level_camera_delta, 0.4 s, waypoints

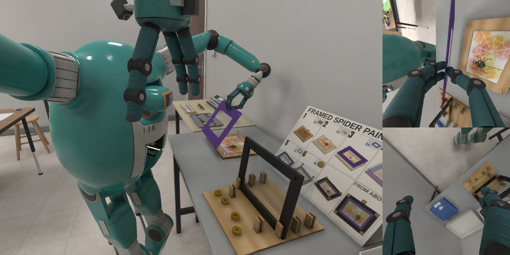R -35 69 302, 0 100 0, 42 0 91, 126, tips 0 -75 146, 12 74 147, -12 74 147. L 191 293 1003, -65 74 -15, 72 67 18, 0, tips 0 6 145, 12 -7 147, -12 -8 146. Base. Camera 1264, 0 37 93, 100 1 0

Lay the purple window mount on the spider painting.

R500500500i500500500m500500500 L589598518502498501500t500488495i500511495m500508496 B500500500
